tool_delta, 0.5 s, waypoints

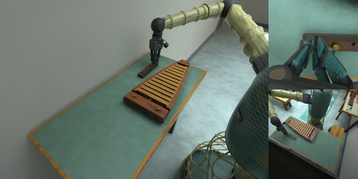R 145 532 909, 0 100 -1, -79 0 -61, 9. Base. Camera 587, 0 67 74, 100 0 0

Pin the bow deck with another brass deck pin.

R525475426500500500491 B500500500
